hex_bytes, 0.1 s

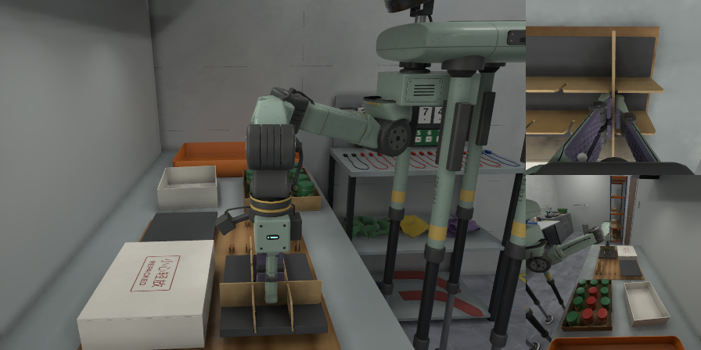R 11 371 540, 0 100 0, 5 0 -100, 2. Base. Camera 440, 0 30 95, 100 1 0

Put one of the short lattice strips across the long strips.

800800800800800800DB7800800800
